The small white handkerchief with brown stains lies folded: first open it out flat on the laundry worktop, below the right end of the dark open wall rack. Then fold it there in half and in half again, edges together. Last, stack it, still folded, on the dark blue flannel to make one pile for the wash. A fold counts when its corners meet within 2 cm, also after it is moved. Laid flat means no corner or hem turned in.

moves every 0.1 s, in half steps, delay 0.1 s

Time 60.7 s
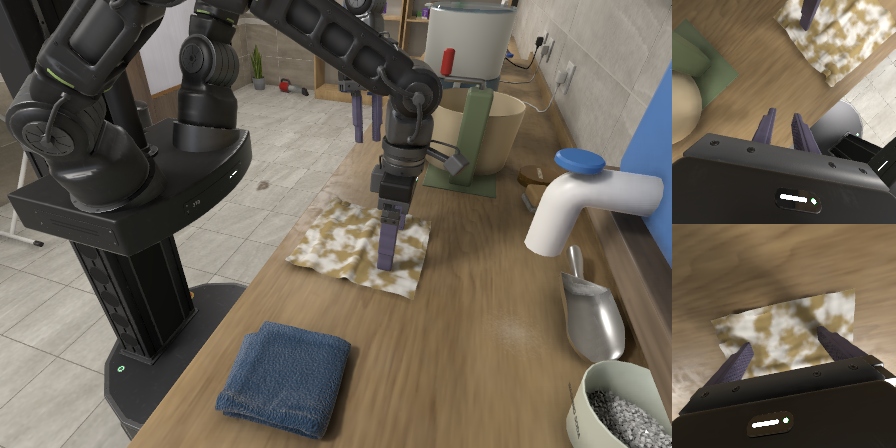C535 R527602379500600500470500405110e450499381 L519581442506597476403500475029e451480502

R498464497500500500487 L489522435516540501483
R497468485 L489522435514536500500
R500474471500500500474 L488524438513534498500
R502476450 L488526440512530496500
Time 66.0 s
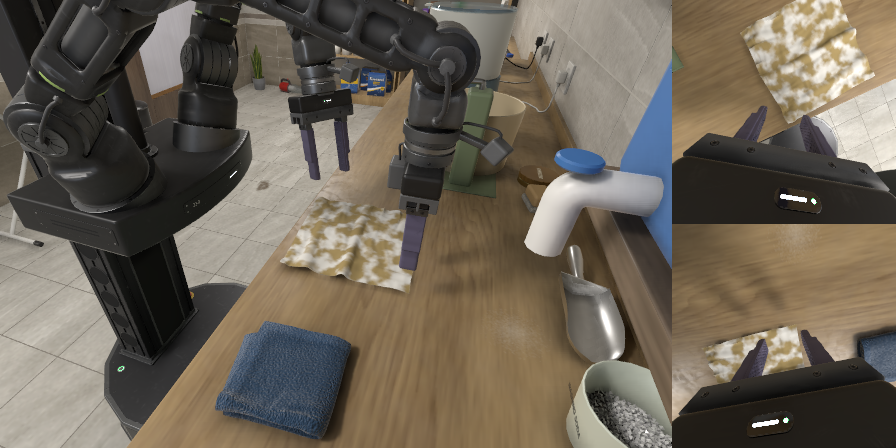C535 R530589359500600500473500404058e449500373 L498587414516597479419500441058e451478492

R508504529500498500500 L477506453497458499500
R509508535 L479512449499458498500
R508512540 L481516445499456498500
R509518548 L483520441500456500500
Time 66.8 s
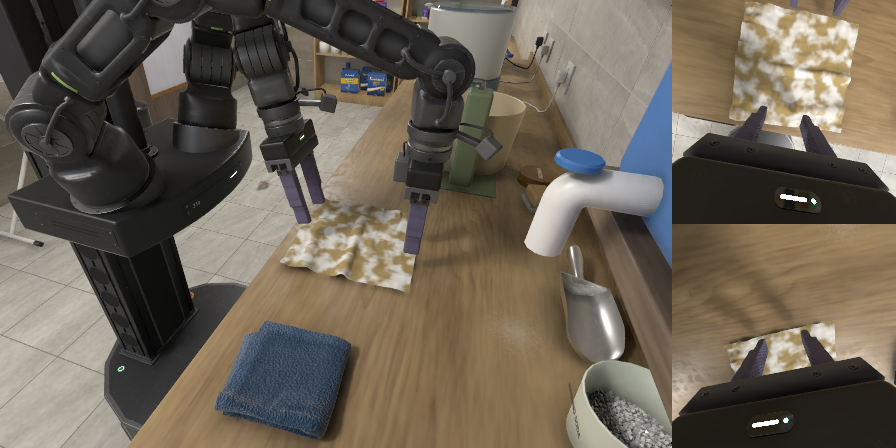C535 R535596375500600500474500403058e453503381 L491595391526596492470500405058e450481465

R500502507
L498498501
hold
R498500501 L497500502499500498500
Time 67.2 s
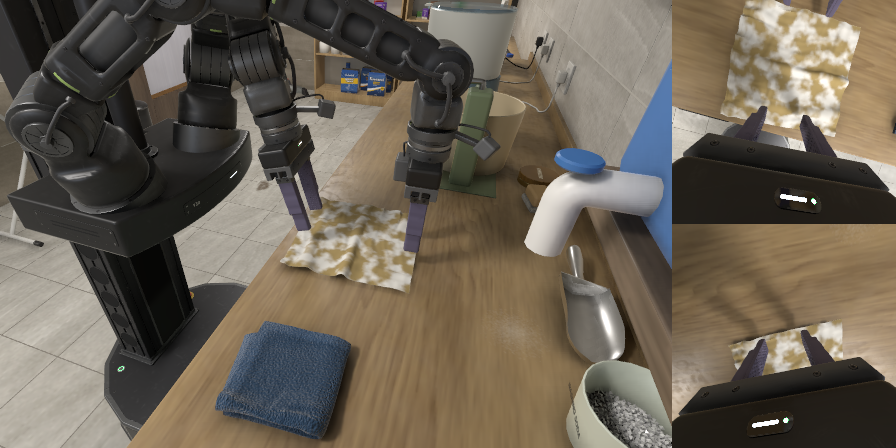C535 R535597377500600500474500403058e454504382 L490595389527596493474500403058e450482460

R497508499500502493500 L497508502497500492500
R494516499498502487500 L497516502495502486500
R496520501498500490500 L497520502
R498522501 L499524503
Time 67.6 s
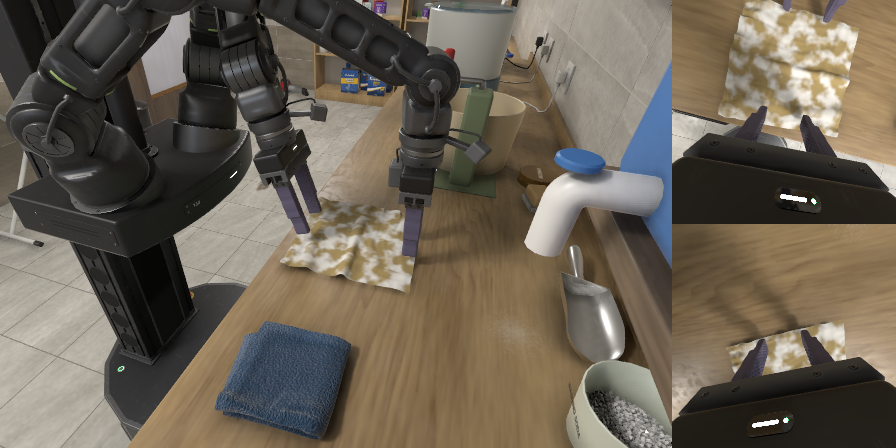C535 R535599377506600499474501404058e452501382 L490598390532594491473500404058e448482460

R500522500 L501522502
R498516501500500500494 L498516501499500498494
R497506502
R497502502500500500490 L498500501500500500488
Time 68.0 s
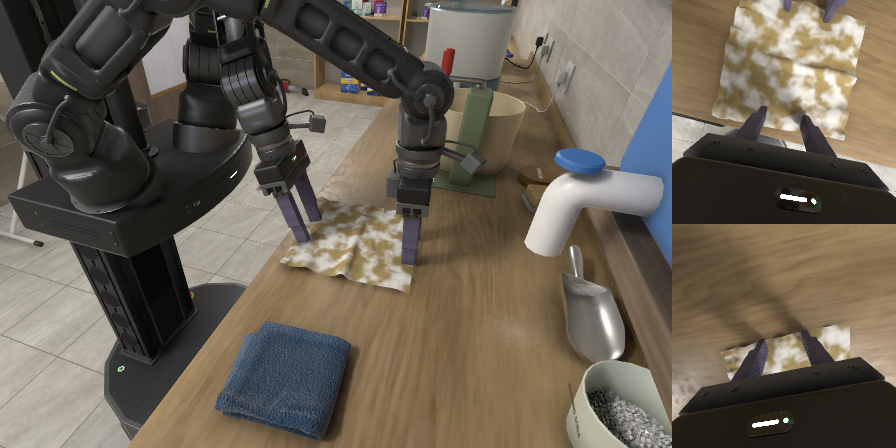C535 R535603377507600499474500404058e452502382 L490602390533594491473500404058e447483457

hold
R498502501500500500490 L498502501501500502493
R499502503501500502493
R499502503499500503490 L499502503501500502494
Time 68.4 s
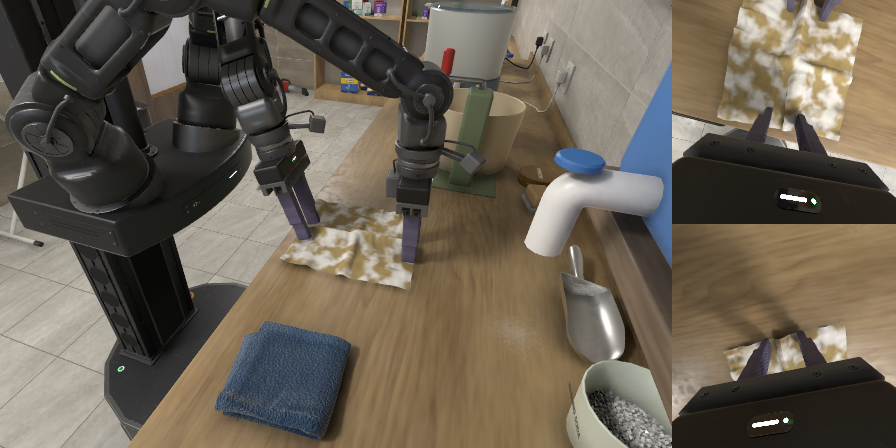C535 R535603377506600498474500403042e453502382 L490602389533594491473500404041e448483457

R498502501
R498502501501500502494 L499502503499500503494
hold
R497502499501500502494 L498502501502500503495
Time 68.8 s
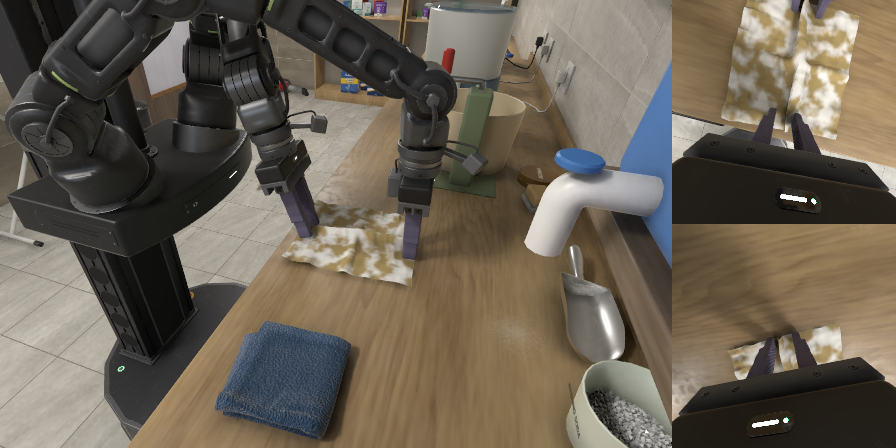C535 R535603377505600499474500404030e453503382 L490602390531595491473500404029e448483457

R497502499499500503500
R498502501501500504494 L500502500499500503494
L498502501499500503500
R497502499501500502494 L499502503501500502494
